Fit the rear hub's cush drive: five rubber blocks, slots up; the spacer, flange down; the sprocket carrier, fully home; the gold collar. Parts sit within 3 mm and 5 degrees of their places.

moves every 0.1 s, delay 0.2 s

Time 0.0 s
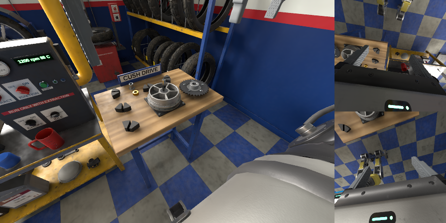C545 R544513326500600500587500549110e595483281 L463517274500600500413500450110e409476228 E470545

hold
B500500498
B500500491
B500500482
B500500472
R501500500 B500500463
B500500455
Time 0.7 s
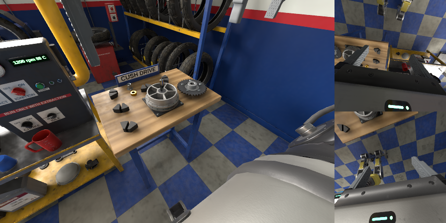C545 R544513326500600500587500549110e596483279 L463517274500600500413500450110e409476229 E470545

L501500500 B500500448
B500500441
R501500499 B500500435
B500500429
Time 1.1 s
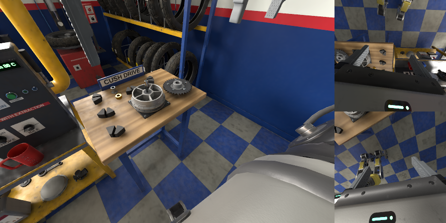C545 R544513326500600500587500549110e596483278 L463517274500600500413500450110e409476230 E470545

B500500424
B500500421
B500500419
B500500418
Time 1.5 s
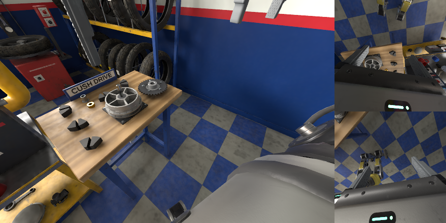C545 R544513325500600500587500549110e597483278 L463517274500600500413500450110e409476231 E470545

B500500417
B500500417
B500500419
B500500422
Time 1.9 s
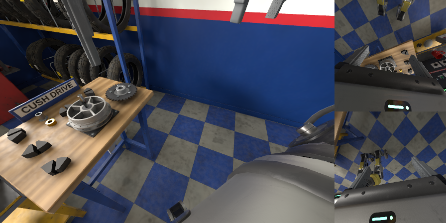C545 R544513325500600500587500549110e597483278 L463517274500600500413500450110e409476231 E470545

R500500500 L500500500 B500500426
B500500431
B500500436
B500500442
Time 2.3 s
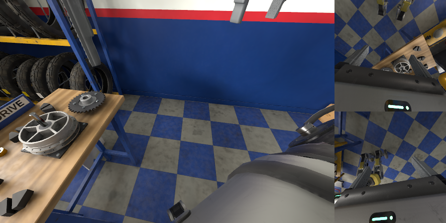C545 R544513325500600500587500550110e597483278 L463517274500600500413500450110e409476231 E470545

B500500450
R499500500 B500500458
B500500466
B500500475
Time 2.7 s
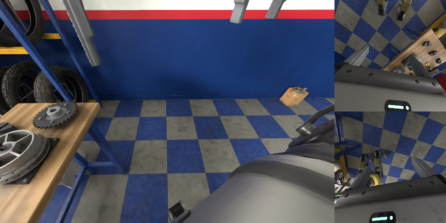C545 R544513325500600500587500550110e596483279 L463517274500600500413500450110e409476230 E470545

B500500484
R499500501 L499500500
B505500498
B513500500
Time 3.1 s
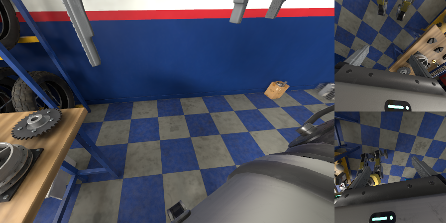C545 R544513325500600500587500550110e595483281 L463517274500600500413500450110e409476228 E470545

R499500501 B524500500
B535500500
B544500500
B552500500
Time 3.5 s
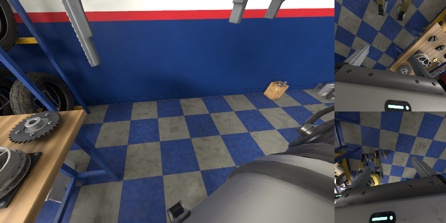C545 R544513326500600500587500550110e593483283 L463517274500600500413500450110e408476230 E470545

B558500500
B563500499
B567500499
B569500499
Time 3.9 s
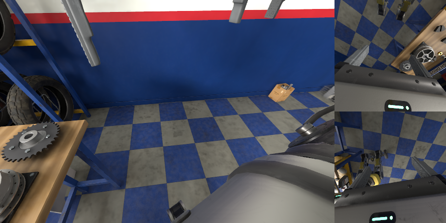C545 R544513326500600500587500550110e593483284 L463517274500600500413500450110e407476231 E470545

B569500500
B567500500
B563500500
B559500500
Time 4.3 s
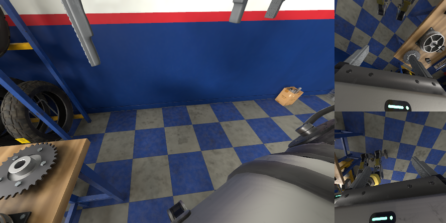C545 R544513326500600500587500550110e593483284 L463517274500600500413500450110e407476231 E470545

B553500500
B545500499
B536500499
B526500500
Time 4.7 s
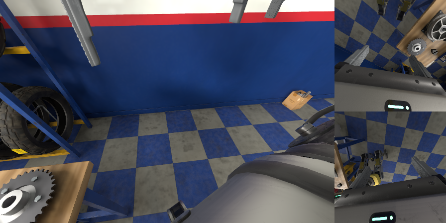C545 R544513326500600500587500549110e594483282 L463517274500600500413500450110e408476230 E470545

B516500500
B506500501
B501500505
B499500513
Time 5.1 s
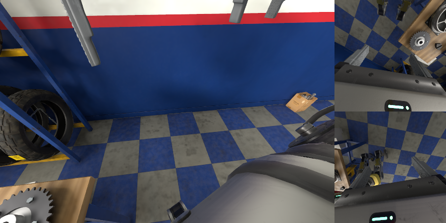C545 R544513326500600500587500549110e595483280 L463517274500600500413500450110e409476228 E470545

B500500522
L499500500 B500500531
B500500539
R499500500 B500500547
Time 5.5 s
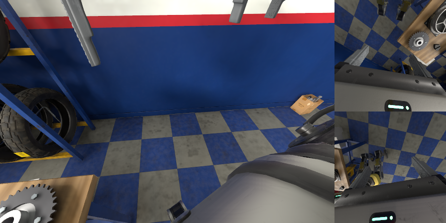C545 R544513326500600500587500550110e594483282 L463517274500600500413500450110e409476227 E470545

B501500554
L499500500 B501500561
B500500567
B500500572
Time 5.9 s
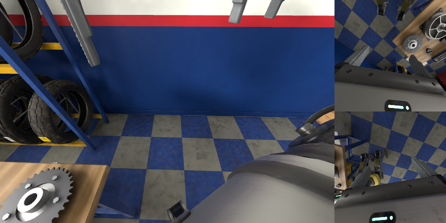C545 R544513326500600500587500550110e593482283 L463517274500600500413500450110e408476226 E470545

B500500575
B500500579
R499500501 B500500582
R499500500 B500500583
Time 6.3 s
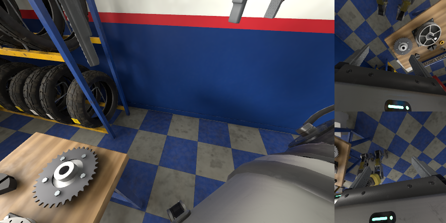C545 R544513326500600500587500550110e592482283 L463517274500600500413500450110e408476225 E470545

B500500583
B500500583
B500500582
B500500579
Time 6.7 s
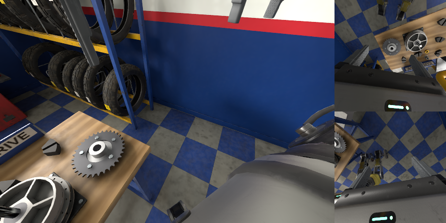C545 R543513326500600500587500550110e592482284 L463517274500600500413500450110e408476225 E470545

B500500576
B500500572
B500500567
B500500561
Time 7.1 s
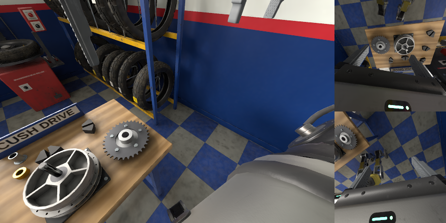C545 R543513326500600500587500550110e592482283 L463517274500600500413500450110e408476225 E470545

R501500500 B500500554
B500500547
B500500539
B500500531
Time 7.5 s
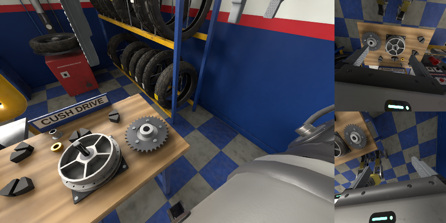C545 R543513326500600500587500550110e593482282 L463517274500600500413500450110e409476226 E470545

R501500499 B500500522
B500500514
L501500501
hold
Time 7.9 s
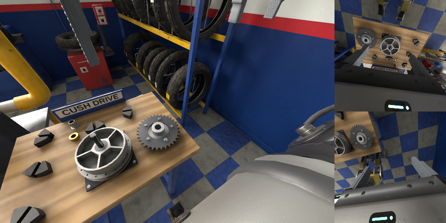C545 R544513326500600500587500550110e594483281 L463517274500600500413500450110e409476228 E470545

hold
hold
hold
hold
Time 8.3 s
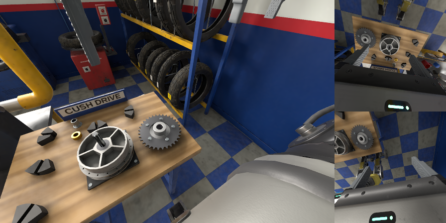C545 R544513326500600500587500550110e595483281 L463517274500600500413500450110e409476228 E470545

R501501501500501501500
R503502503500503503500
R505503505500504504500
R507504506500506506500
R507506508500508508500
R508508510500509509500
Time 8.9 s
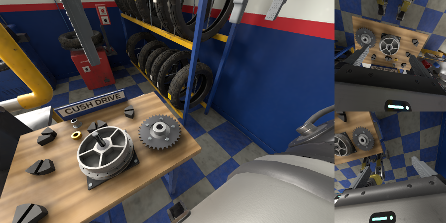C545 R545514327495600500589504546110e597486281 L463517274500600500413500450110e409476228 E470545

R509511512499510511500
R508513513499511512500
R507515515498512513500
R503517516497512514500
